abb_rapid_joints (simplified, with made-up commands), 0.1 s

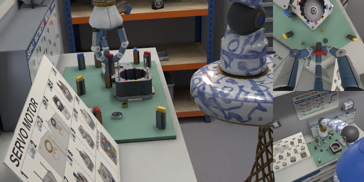R joints -33 16 -24 103 8 61 -99, 475 100 177, 0 1 -100, -27 96 1, 16, tips 0 -16 146, 15 9 146, -13 7 146. Torso joints 536. Base. Camera 451 1180 583, -4 -90 -43, -100 7 -5
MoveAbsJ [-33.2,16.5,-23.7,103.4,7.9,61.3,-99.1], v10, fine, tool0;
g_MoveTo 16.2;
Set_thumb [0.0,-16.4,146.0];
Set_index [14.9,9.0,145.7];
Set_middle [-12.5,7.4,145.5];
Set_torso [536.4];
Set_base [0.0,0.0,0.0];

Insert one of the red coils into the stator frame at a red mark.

MoveAbsJ [-30.1,10.3,-23.8,111.3,4.5,59.3,-110.4], v400, fine, tool0;
g_MoveTo 1.3;
Set_thumb [0.0,-0.4,137.5];
Set_index [-4.4,-3.0,133.2];
Set_middle [6.4,-3.2,133.6];
Set_base [-0.1,0.0,0.0];
